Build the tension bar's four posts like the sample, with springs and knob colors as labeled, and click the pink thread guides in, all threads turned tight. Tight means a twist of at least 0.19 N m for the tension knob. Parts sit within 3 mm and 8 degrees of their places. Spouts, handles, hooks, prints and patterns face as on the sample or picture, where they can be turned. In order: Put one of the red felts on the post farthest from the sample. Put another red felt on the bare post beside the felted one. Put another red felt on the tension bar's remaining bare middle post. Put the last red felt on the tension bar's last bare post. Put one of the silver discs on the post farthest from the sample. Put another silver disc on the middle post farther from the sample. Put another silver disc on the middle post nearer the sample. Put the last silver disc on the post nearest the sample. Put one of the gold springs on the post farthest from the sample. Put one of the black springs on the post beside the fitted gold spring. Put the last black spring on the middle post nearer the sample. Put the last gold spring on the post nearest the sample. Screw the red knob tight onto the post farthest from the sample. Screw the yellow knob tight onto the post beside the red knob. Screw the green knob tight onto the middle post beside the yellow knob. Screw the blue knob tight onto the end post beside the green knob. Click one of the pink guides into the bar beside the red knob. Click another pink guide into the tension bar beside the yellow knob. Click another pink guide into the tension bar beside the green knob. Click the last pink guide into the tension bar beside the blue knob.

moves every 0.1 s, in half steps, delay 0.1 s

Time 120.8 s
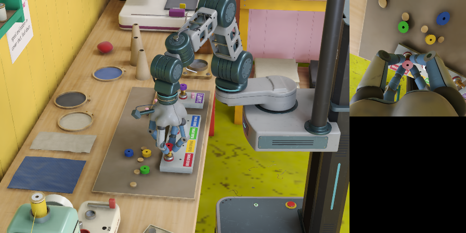C532 R494753610500600501541499591022t500479656i520500657m500520658r480500657e532668668

Rt500504499i492500497m500492497r507500497
Rt500499500i499500500m500499500r499500500
R500500500500490500500t500498500i502500500m500502500r498500500
R500500500500470500500t500496500i504500500m500504500r496500500
R500500500498436499500t500493500i508500499m500510499r493500500
R500500500498404499500i508500500m500510499r493500500
R500500500500390500500i505500500m500506499r495500500
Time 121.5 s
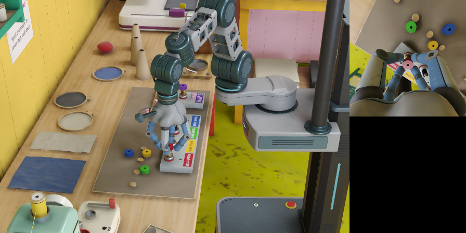C532 R494753610500600500499500600037t500472657i527500657m500528658r473500657e531669668

R500500500500386500500t500499501e494510506
R500498500500386500500m500499500
R499500502500386500500
R501500498500386500500
R501500498500386500500
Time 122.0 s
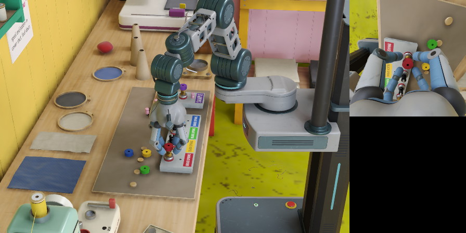C532 R494753610500600501413500550040t500471658i529500658m500530657r471500657e530670669

R499498502500386500500
R500500500500386500500
R500500500500386500500
R500500500500386500500
R500500500500386500500
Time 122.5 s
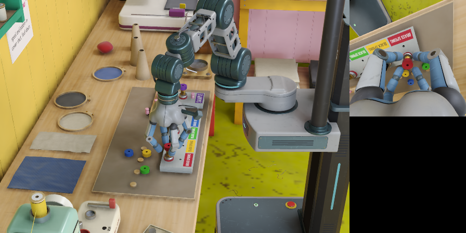C532 R494753610499600500413499450040t500471658i529500658m500529657r471500657e530671670

R500500500500386500500
R499500502500386500500
R499500502500386500500
R500500500500386500500
R501500498502386501500e497512503
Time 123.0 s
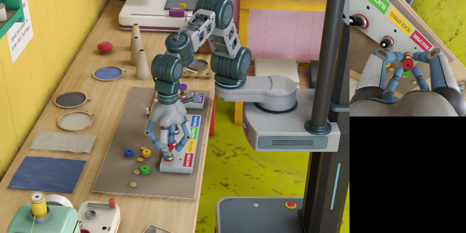C532 R494753610500600499499499400040t500471658i529500658m500529657r471500657e530671671

R502500501502386501500
R501500503500386500500
R500500500500386500500
R500500500500386500500
R500500500500386500500
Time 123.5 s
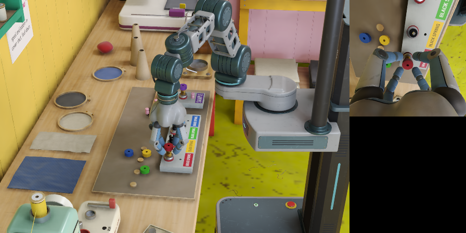C532 R494753610500600500586500449040t500471658i529500658m500529657r471500657e529673671

R500498500500386500500t500506500i495500500m500495500r505500500
R500498500500386500500
R500500500500386500500t500506500i495500500m500495500
R500500500500386500500t500506500i495500500m500495500r505500500
R500500500500394500500t500506500i495500500m500495500r505500500
